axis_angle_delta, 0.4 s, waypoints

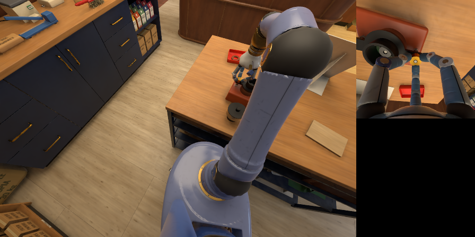R 545 -88 130, 0 0 -100, 62 79 0, 19, tips 0 -18 146, 15 9 146, -15 9 146. Base. Head 8 62. Camera 4 160 628, 47 6 -88, 14 -99 0

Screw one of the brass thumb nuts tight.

position: 0.0 0.0 0.1; rotation: 0.00 0.00 -1.00 50.3; gripper: 0.4; thumb: 0.0 1.2 -0.5; index: -1.4 -0.8 -0.8; middle: 1.4 -0.8 -0.8
base: 0.0 0.0 0.0
head: -0.2 0.0
